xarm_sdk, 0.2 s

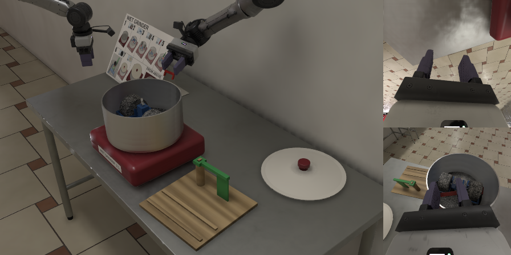R 170 -138 318, -93 16 -34, 10 98 17, 36. L 222 243 263, 0 0 -100, -86 -50 1, 56. Base. Camera -1054 -811 987, 75 37 -55, 42 -91 -4
right.set_servo_cartesian([170.0, -138.4, 318.2, 153.4, -67.4, -161.2])
right.set_gripper_position(323)
left.set_servo_cartesian([221.8, 243.4, 262.8, 179.6, -0.1, -59.8])
left.set_gripper_position(504)
base.move(0.0, 0.0, 0.0)

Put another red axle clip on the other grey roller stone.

right.set_servo_cartesian([153.9, -147.3, 312.3, 156.7, -64.4, -154.6])
right.set_gripper_position(0)
left.set_servo_cartesian([222.6, 243.4, 263.1, 179.7, -0.1, -59.9])
base.move(-0.1, -0.1, 0.0)
